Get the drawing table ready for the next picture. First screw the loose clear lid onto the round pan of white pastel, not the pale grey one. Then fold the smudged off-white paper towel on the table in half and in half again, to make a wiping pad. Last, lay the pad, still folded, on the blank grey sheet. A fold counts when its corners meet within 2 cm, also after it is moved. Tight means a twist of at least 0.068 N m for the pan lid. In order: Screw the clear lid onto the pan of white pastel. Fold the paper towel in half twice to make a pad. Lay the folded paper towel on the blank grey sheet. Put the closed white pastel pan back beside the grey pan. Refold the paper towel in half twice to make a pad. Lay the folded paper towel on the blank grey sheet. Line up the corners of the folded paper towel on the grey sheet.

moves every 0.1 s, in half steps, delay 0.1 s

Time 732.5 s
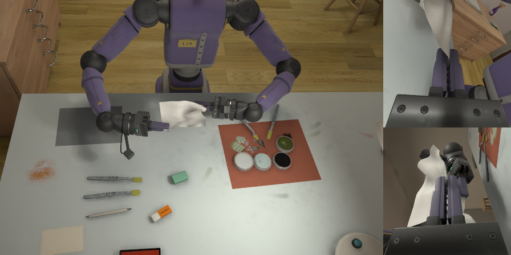C557 R505712387600496491504600503002e440706445 L524716415403513520509442581002e605703451

R498502498508510503500 L502492528541496495500
R498502498510510503500 L502492526539496495500
R498500496510508501500 L502492528539496495500
R498500496508508501500 L500492526539496495500
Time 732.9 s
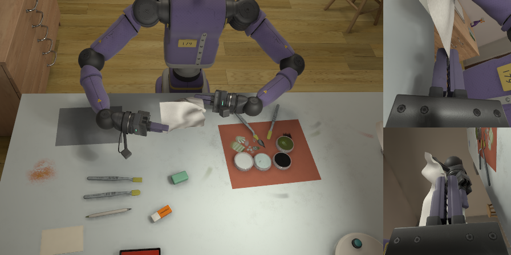C557 R504712385599499484503599510002e438705446 L524715421403510520503420559002e608701454

R498500496508510501500 L500492524534498497500
R498500498506508501500 L500494518524498498500e506490501
R500500500504504500500 L501496512516498497500
L501498506508500499500
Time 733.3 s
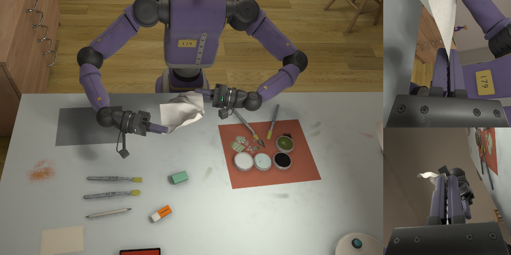C557 R503713384598500478503599515002e437705447 L524713425402508520500408539002e610699455

L502498504
hold
hold
R500500502498500502500 L500502504502500498500
R498504500496500504500 L500506504506500497500
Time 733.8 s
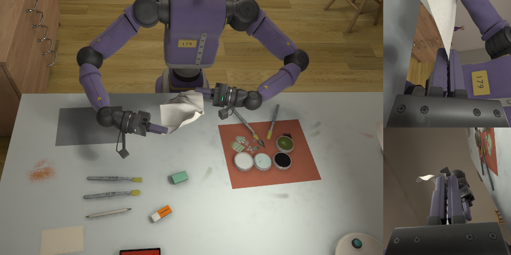C557 R504713384598500478503599515002e437705447 L524713426402508520500407537002e610699455

R496510498493500507500 L497510506512500495500
R494516496491500509500 L497514510517498493500
R492518495491500511500 L497518510519498492500
R490520495491500513500 L497518510519500492500
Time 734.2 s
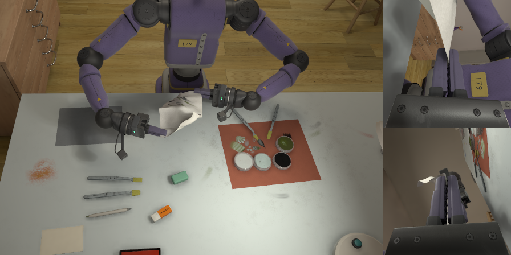C557 R502716383597505478497600509002e438705446 L523716427403510520495404527002e610699455

R492520495489498513500 L497518510519500490500
R493520493489498515500 L497520510519498490500
R492520495493500515500 L499520510515498489500
R494522497497502516500 L499522508511498487500
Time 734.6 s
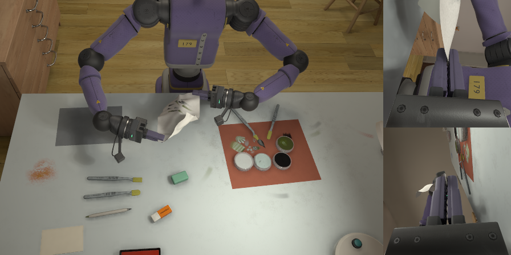C557 R501721381597514479486599501002e439704445 L523721428403515521488402513002e609699454

R496524498501502516500 L499524506506498482500
R498524498505502516500 L502526504500500482500
R500526500506502519500 L504526502498500482500
R500526500506502519500 L504526504500498480500
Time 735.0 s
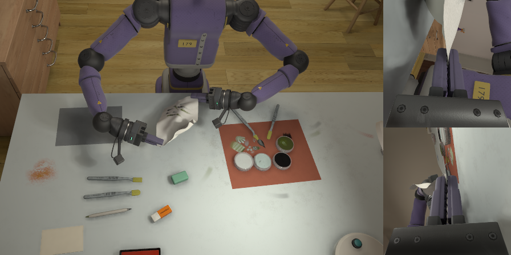C557 R500727381594525479475597503002e439703443 L522727429406526521476403510002e609698452

R498524500506502519500 L502526504500498480500
R498524502506502519500 L502526504498500482500
R498524502504504518500 L502524504498500482500
R498522500505504516500 L502522504500500482500
